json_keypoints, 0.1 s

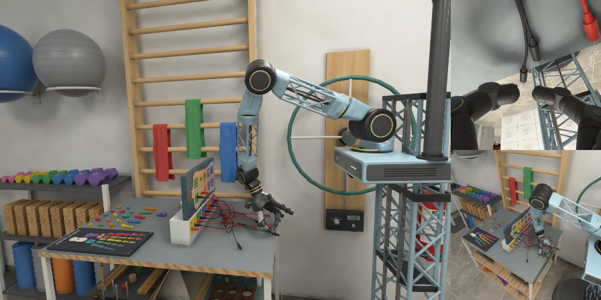R 454 -45 838, -44 18 -88, -57 -81 11, 15, tips 0 -20 158, 30 124 157, 0 18 160, -30 125 157. Camera 542 1211 1394, 10 -98 -15, -99 -10 -4
{"arm": {"points": [506.1, -66.8, 944.2, 463.9, -30.4, 836.5, 443.8, -59.2, 840.4], "thumb": [0.0, -20.4, 157.8], "index": [30.3, 124.4, 157.0], "middle": [0.0, 18.3, 159.8], "ring": [-30.3, 124.7, 156.9]}}

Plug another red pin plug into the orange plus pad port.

{"arm": {"points": [510.8, -72.7, 919.7, 463.7, -31.4, 815.9, 443.4, -60.1, 819.7], "thumb": [0.0, -20.8, 158.5], "index": [30.3, 124.0, 157.5], "middle": [0.0, 18.1, 159.9], "ring": [-30.3, 125.5, 156.7]}}
